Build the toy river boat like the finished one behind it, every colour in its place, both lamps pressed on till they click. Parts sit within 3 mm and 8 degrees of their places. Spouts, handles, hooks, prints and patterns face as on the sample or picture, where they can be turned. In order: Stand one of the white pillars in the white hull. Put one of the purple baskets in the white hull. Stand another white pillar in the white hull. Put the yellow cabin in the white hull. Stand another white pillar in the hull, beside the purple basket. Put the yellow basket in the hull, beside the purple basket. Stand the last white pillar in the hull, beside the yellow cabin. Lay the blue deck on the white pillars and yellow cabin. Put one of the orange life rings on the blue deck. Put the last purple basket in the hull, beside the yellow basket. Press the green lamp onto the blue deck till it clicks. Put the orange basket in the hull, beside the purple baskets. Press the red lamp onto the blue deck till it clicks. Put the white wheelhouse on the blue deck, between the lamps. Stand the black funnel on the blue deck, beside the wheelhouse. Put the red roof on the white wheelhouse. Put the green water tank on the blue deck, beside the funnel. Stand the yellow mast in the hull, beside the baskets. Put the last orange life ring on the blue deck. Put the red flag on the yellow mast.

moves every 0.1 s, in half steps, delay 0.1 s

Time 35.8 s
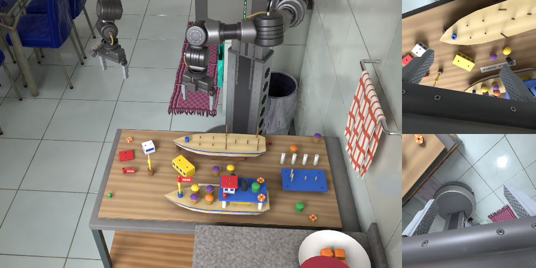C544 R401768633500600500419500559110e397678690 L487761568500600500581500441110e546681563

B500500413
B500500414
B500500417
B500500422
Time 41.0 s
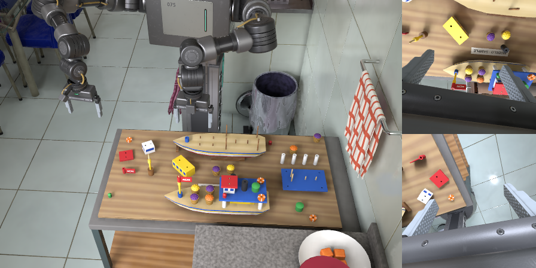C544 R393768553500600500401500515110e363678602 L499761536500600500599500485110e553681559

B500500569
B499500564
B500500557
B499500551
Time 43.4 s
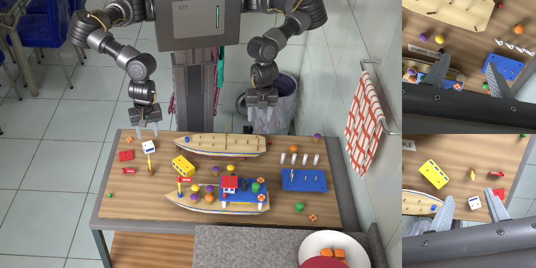C544 R455772530500600500406500467049e407679561 L556768546500600500600500497045e595679589

R619522505500470500500 L590538501500536500500e556516524
R617520505500470500500 L586536502500534500500
R619520507500470498500 L576532502500530500500
R619520507500472498500 L564526501500526500500
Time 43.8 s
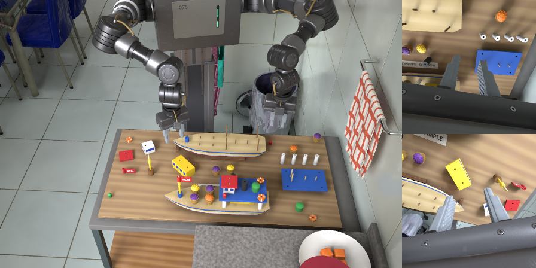C544 R479776531500600501414500448049e429683558 L573775546500600500596500473030e606682593

R617522505498472500500e613516506 L546520503500518500500
R613522506498472500500e617514513 L532514502500512500500
R603518504500474500500 L516506501
R588514503500478498500 L506500500498502500500
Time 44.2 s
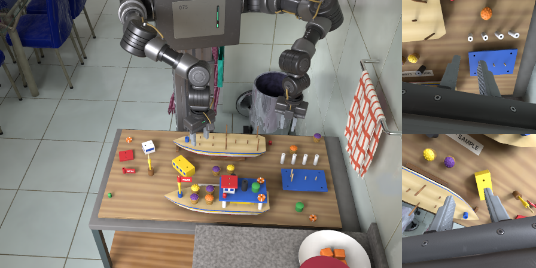C544 R499780532500600500424500434049e446685559 L581778547500600500593501464030e609684595

R566512503500484498500
R544508503498488498500
R522504500
hold
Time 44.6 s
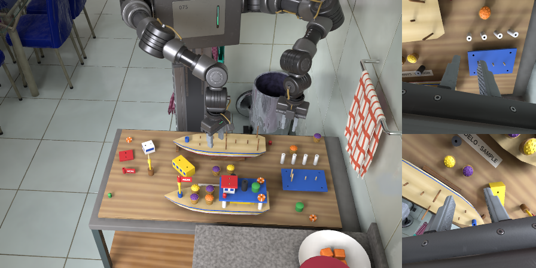C544 R512782533500600500432500426049e462689562 L581778546499600500593500464030e610684596

R500500500500500500500
hold
hold
R500502500 L500504502
R500512500e500512500 L500514502e500518498
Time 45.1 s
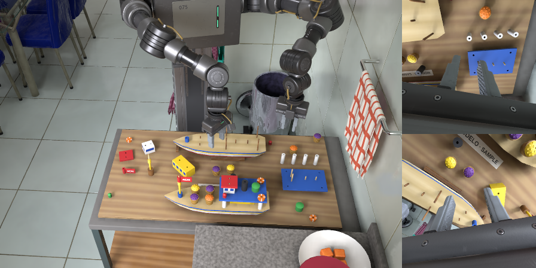C544 R512782532500600500432500426049e462689562 L581778546500600500593500464030e610684596

R500530500e500528500 L500530500e500534498
R500546500e500544500 L500544500e498546498
R500556500e500552500 L500556498e498554498
R500554500e500552500 L500554500e498554498
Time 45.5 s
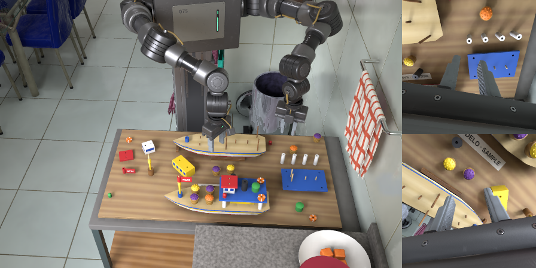C544 R512789532500600500432500426049e462694562 L581785547500600500593500464030e610689595

R498552500e500552500 L500552500e500552498
R498544500e500546500 L500544500e500546500
R498546502e500546500 L500546502e498548498
R500546500e500546500 L500546500e498548498
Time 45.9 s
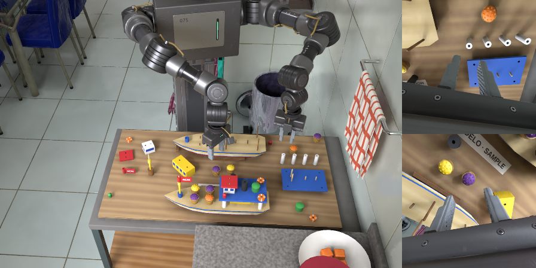C544 R512799532500600500432500426049e462705562 L581795546500600500593500464030e610700595

R500546500e500548500 L500546502e498548498
R500544500e500546500 L500544500e498546498
R500540500e500542500 L498540502e498544500
R500528500e500532502 L498528500e498534500
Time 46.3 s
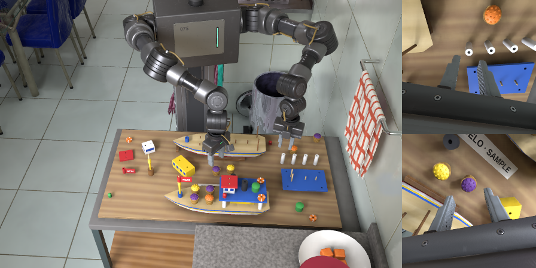C544 R512810532500600500432500426049e462716562 L581805546500600500593500464030e610711595

R500514500 L500514500e498518500
Le500506500
hold
hold
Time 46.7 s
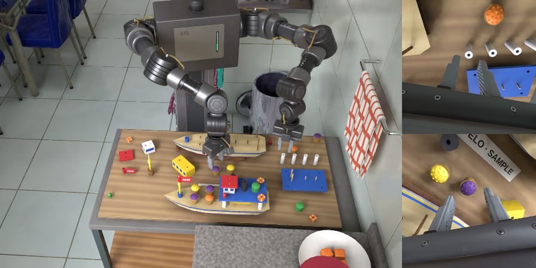C544 R512811532500600500432500427049e462718563 L581807546500600500593500464030e610713596

hold
hold
L498518500
L498538502502502498500
L500552502
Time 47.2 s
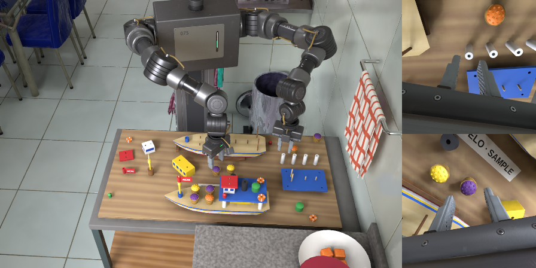C544 R512811532500600500432500426049e462718563 L581811547500600500593500463030e610716595

L500552500
L500542500
L500530502
L500516502
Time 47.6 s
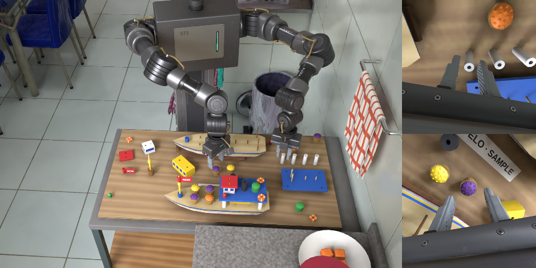C544 R512812532500600500432500426049e462718563 L581819546500600501593500463030e609721593

hold
hold
L500500500500500500470
hold
hold
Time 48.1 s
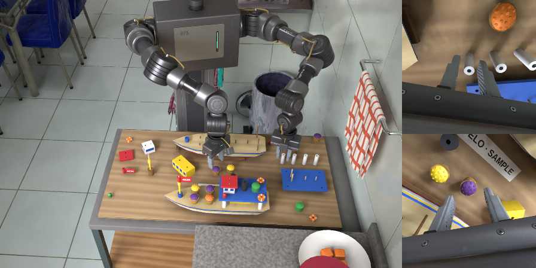C544 R512812532500600500432500426049e462718563 L581820547500600501593500463018e609722593

hold
hold
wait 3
L498482500500502500500
L496466500500506500500
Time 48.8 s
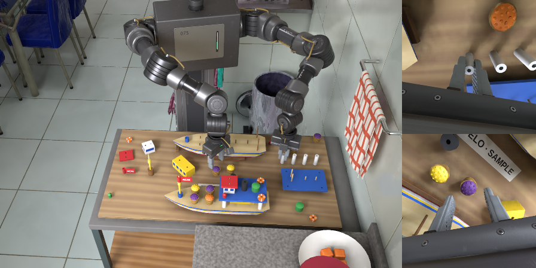C544 R512812532500600500432500426049e462718563 L581819547500600501593500463013e609722593

L490454503500518500500
L482452505500528500500e492458505
L475452508500536500500
L469452508500538500500
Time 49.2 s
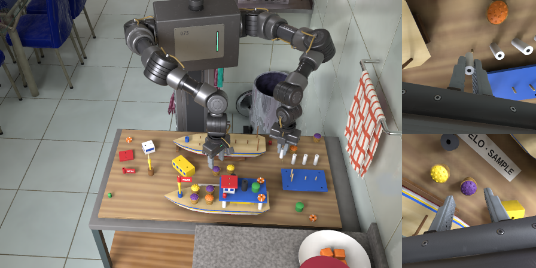C544 R512812532500600500432500426049e462718563 L578810547501600500585500448013e608714594

L465454511500538500500
L465454509500538500500
L463458511502538500500
L461458511502538500500
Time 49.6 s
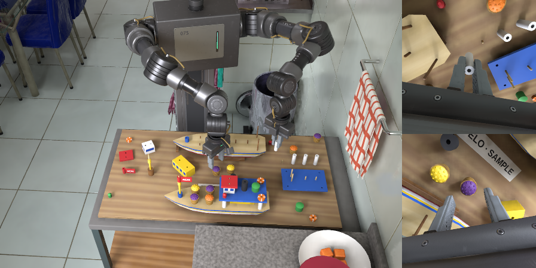C544 R512812532500600500432500426049e462718563 L571801549501600500568500427013e605707594

L459458509500538500500
L459460511500538500500
L459462511500538500500e472464500
L459466513500536500500
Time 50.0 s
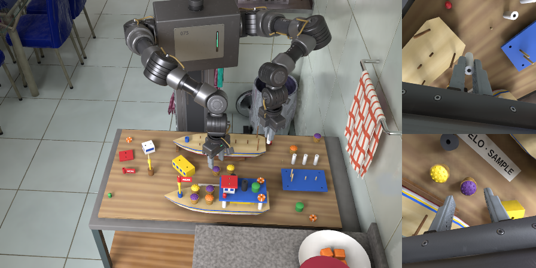C544 R512812532500600500432500426049e462718563 L563793551501600500547500411013e600701594

L459472511500532500500
L463482509500528500500
L474496506500522500500
L486506503500514500500
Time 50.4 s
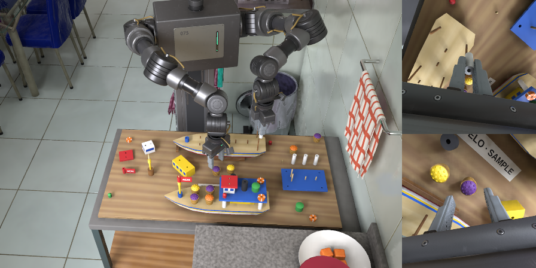C544 R512812532500600500432500426049e462718563 L556789553501600500529499404013e597697594

L494508502
L498504500500502500500
hold
hold
hold
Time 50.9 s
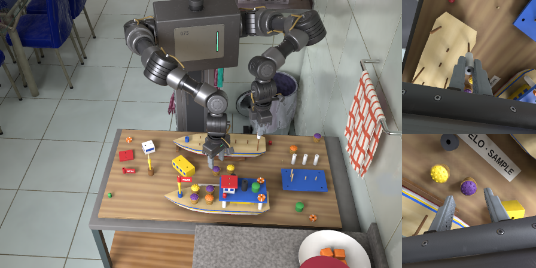C544 R512812532500600500432500426049e462718563 L555790553501600500525499403013e596697593

R500518500 L500504502
R502538500 L500508502
R502552500500498500500 L500510502
R502550498500498500500 L500508500
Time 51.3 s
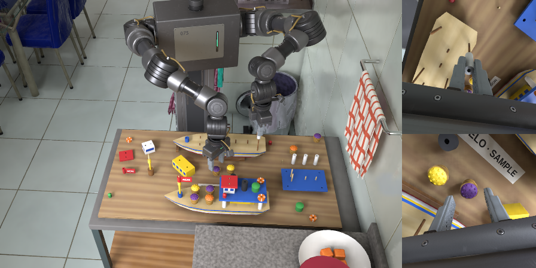C544 R512818532500600500433500426049e463723562 L555791554501600500525499403013e596698593

R500542500 L500506500
R500530502500500500460 L500508500
R500516500500500500460 L500514500
R500504500500500500460 L500522502
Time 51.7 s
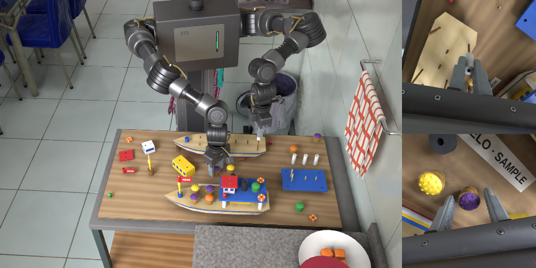C544 R512824532500600500433500426033e464728562 L555793554501600500525499403013e596699593

R500500500500500500466 L500532502
L500538500
L500544500
L500546500e497526488
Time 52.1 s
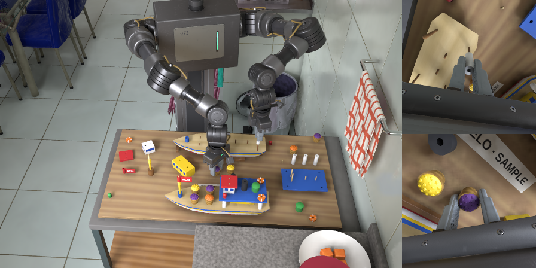C544 R512824532500600500433500426032e464728562 L555801554501600500525499403013e596704590

L500544500e497524490
L500536500e499522492
L500524500e500518494
L500514500e500510496
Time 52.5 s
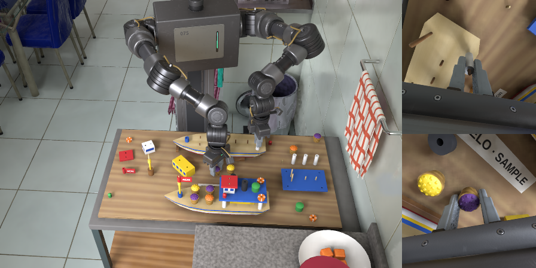C544 R512824532500600500433500426032e464728562 L555808554501600500525499403013e596708589

L500506500e500504498
L500502500
hold
hold
L500500500500500500510
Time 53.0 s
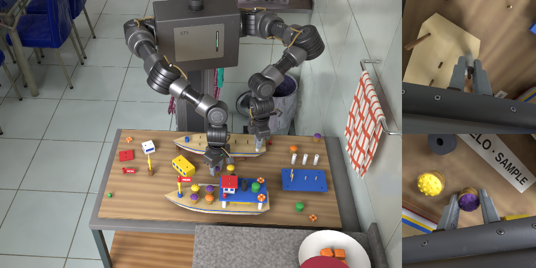C544 R512824532500600500433500426032e464728562 L555809554501600500525499403013e596709588

hold
hold
hold
R500490500500498500500 L500490500
R498474502500492500500 L500470500
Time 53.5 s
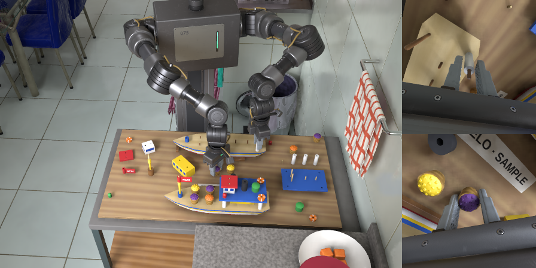C544 R512824532500600500433500426032e464727562 L555809554501600500525499403023e596709589

R497452512500482500500 L504446500
R498436528500474498500 L510426499
R498432548500468498500e472430502 L534430495
R495440567500464500500 L568452491
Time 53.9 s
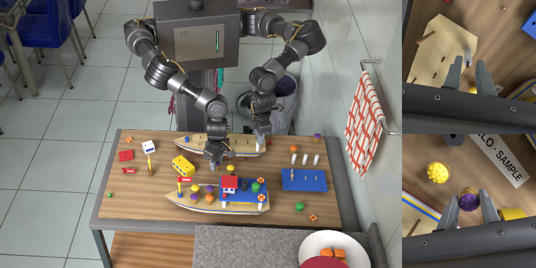C544 R512814536501600500443500417032e460717562 L556798553501600499525499403023e598701593

R494452581500462500500 L597480485502500502500e547486535
R496466587500462500500 L607500482
R495478591500464500500 L607514480500500500507e548520523
R493488593500464500500 L603524480e549536518
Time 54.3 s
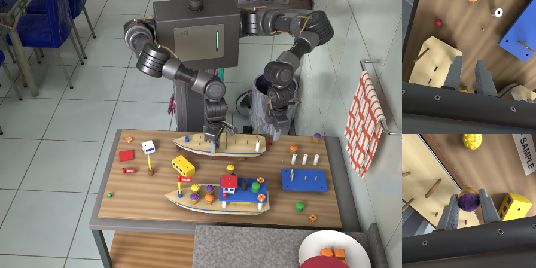C544 R511806552501600499467500406032e455707563 L575794550500600500525500403023e607701599

R492498585502466500500 L601534482
R495508573502472500500 L595542485
R496516554502478500500e508500501 L583546486500500500500e531548506
R497522536500484500500 L567550487e524548502
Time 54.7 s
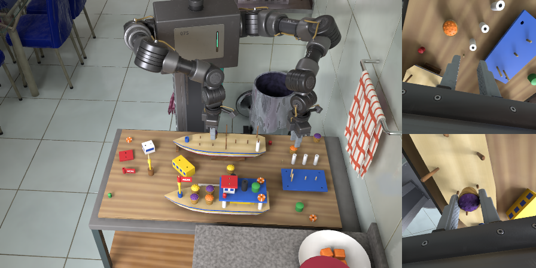C544 R510805566501600499486500401032e455706564 L593800547500600500525500403030e613707600

R499518518500488500500 L546548493e516542499
R498510506 L524540496
L508526497
L502512500
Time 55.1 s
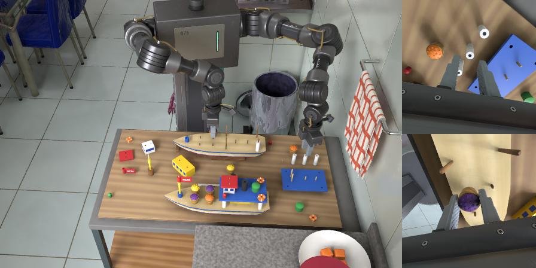C544 R510808571501600500495500400032e456706564 L603810545500600500525500403030e617716600

hold
hold
hold
R502502500 L500512500
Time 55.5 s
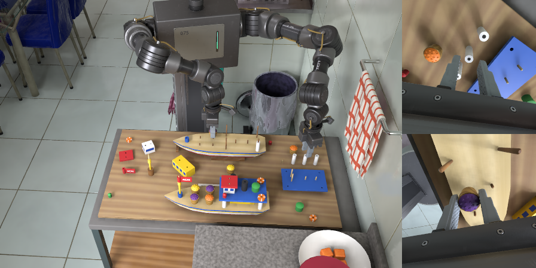C544 R510808571501600500495500400032e456706564 L603811545500600500525500403030e617717600

R502506500 L500526500
R500508500 L500538500e506536498
R500508500 L500536500
R500508500 L502530502
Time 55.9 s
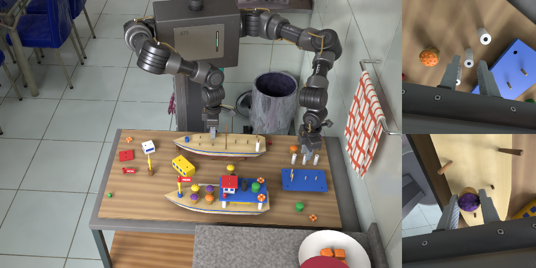C544 R510810571501600500495500400032e457707563 L603816545500600500525500403030e617720600

R500508500 L500520500500500500470
R498510500 L498510500
R500512500 L498504500
R500512500
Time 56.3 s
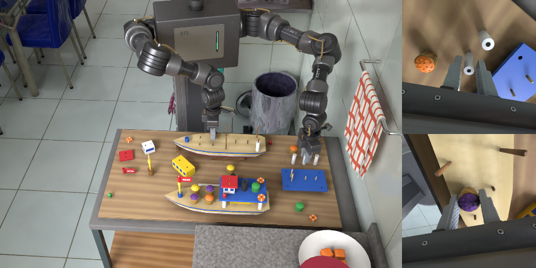C544 R510812571501600500495500400032e457709563 L603820545500600500525500403017e618724599

R500508500
R500504500
hold
hold
R500500500500500500510
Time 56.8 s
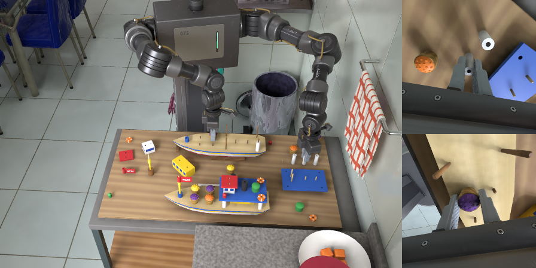C544 R510813571501600500495500400032e457710563 L603820545500600500525500403013e618724599

hold
hold
hold
R500496500 L500496500
R498478500 L500480500500502500500
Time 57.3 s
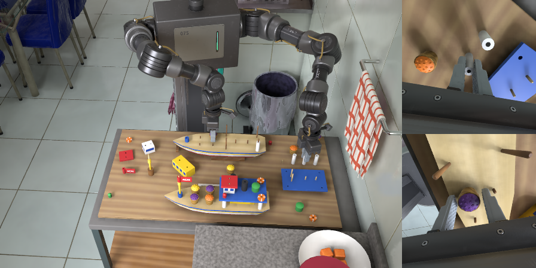C544 R510813571501600500495500400042e458710563 L603820545500600500525500403013e618724599

R496460498500504500500 L496458502500506500500
R483452481498516498500 L487438509500518500500
R465458462496528494500 L473428516500528500500
R450470446493536492500e431478491 L458426523500536500500
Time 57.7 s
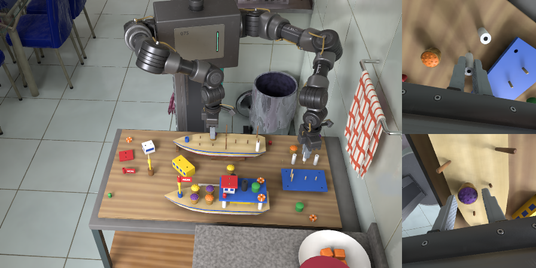C544 R509807570502600499491499400042e455706563 L603813546500600500520500402013e618720600

R445482438493538492500e427486489 L444432530500538500500
R443492436495538492500e429498489 L437442537500538500500
R443498434495538492519e425508488 L431450539500538502500
R443504434495538492500e429512489 L427456542502538502500
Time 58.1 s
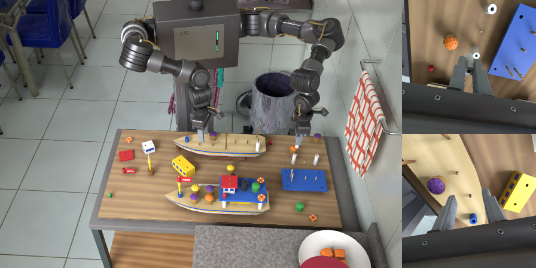C544 R497802557507600494463497407042e437704561 L591798552500600499491499400013e618708604

R443510434495538490500e431516491 L423462544502538500500
R443518436495538490500 L421466544502538500500
R445524440495538490500 L421472546500538502500
R456530449497534490500 L421476546500538502500
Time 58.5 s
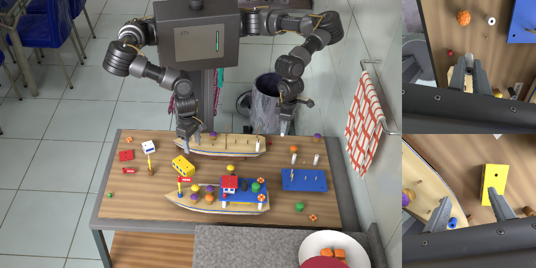C544 R486805544511599488439497421061e423708559 L576791561500600500465500406013e615702604

R467534462497528492500 L423482546500538502500
R480534477498520494500 L429490539502534500500e467478484
R489528489498514496500 L440500533502528500500e469486484
R498516496 L460508523502520500500e479496486
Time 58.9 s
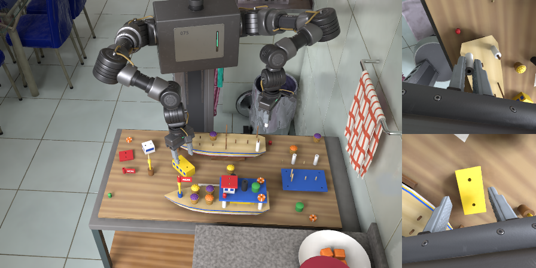C544 R480811537513598485427499432061e418713558 L562788569499600500445499416013e611698602

R502506498500504498500 L475512516500514502500e489504491
L491510509
R502500500500500500500 L498506504
hold
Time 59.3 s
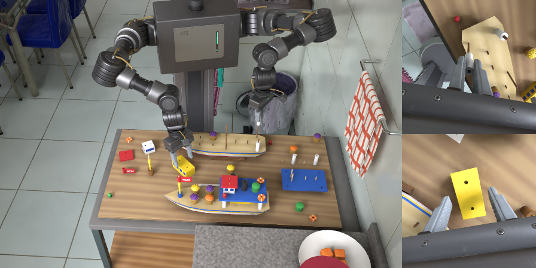C544 R480813536514598484424500435061e417715558 L556790573499600500436499423013e607698600

hold
R498512502 L500504500
R498526504 L500508500
R500536502 L500510500500502500500
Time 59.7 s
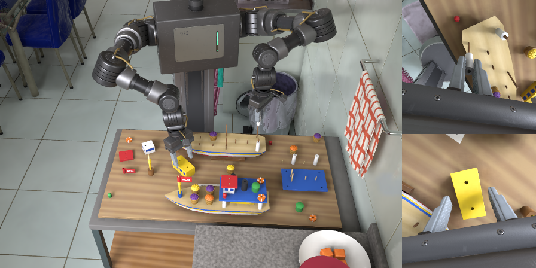C544 R479814537514598484424500435061e417717557 L556790573499600500437500423013e607699600

R500536500e508520495 L500510500
R500528500 L500508500
R500520502500500500460 L500508500
R500510502500500500460 L500512500
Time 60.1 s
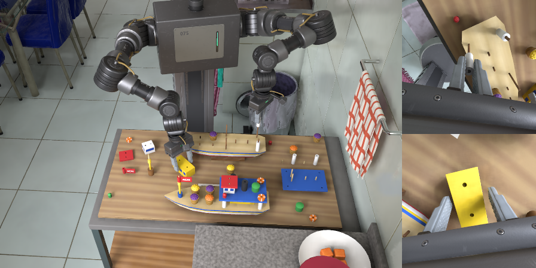C544 R479820536514598484424500435061e418720557 L556792573499600500436500423013e607700599

R500504500500500500460 L500520500
R500500500500500500460 L498532500
R500500500500500500490 L500540500
R500500500500500500490 L500546500
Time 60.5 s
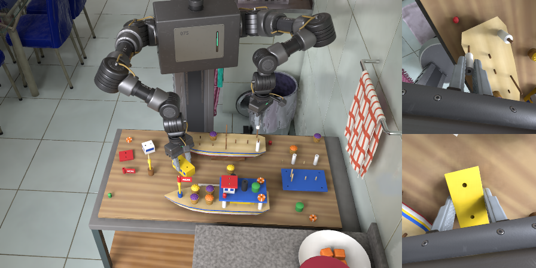C544 R479822537514598484424500435045e419721556 L556796573499600500436500423013e607703598

R500500500500500500490 L500546502
L500542502
L500536500
L500526500
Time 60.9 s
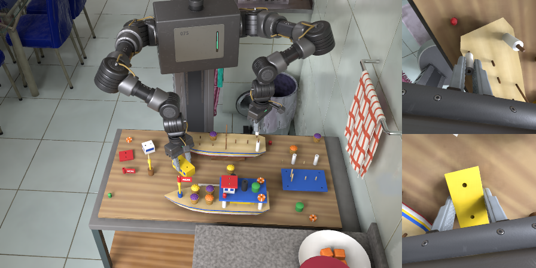C544 R479822537514598484424500435045e419721556 L556806573499600500436500423013e607711595

L500514500
L500506500
hold
hold
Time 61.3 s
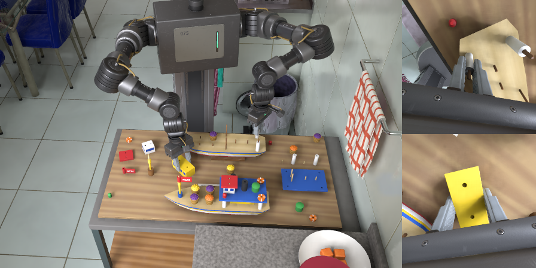C544 R479822537514598484424500435045e419721556 L556809573499600500436500423013e607712594

L500500500500500500510
hold
hold
hold
R500496500 L500494500
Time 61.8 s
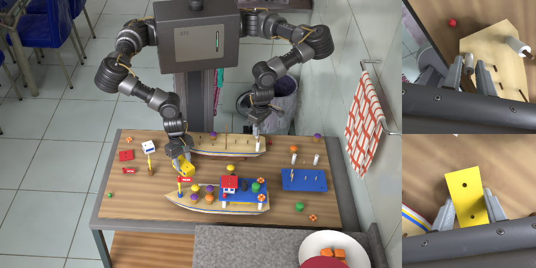C544 R479822537514598484424500435045e419721556 L556809573499600500436500423023e607712594

R506478504500494500500 L500474500
R515456507500490500500 L502454500500498500500e499462512
R535432517500482500500 L518442493500490498500
R556422528500476500500 L539444483502480496500
